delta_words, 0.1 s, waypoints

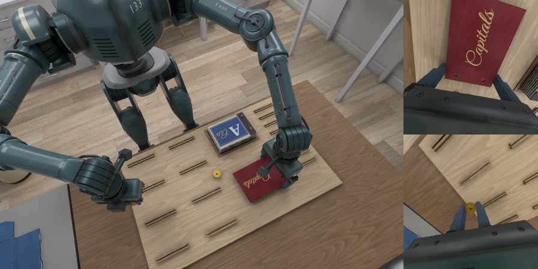R -244 605 141, -1 100 0, 100 1 4, 24. L 181 675 247, 0 100 0, -45 0 89, 105. Base. Camera 700, -7 86 50, 100 8 0

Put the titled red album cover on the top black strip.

R away 1 ccw 1 close 6 L up 15 tipnear 1 close 5 B500500500
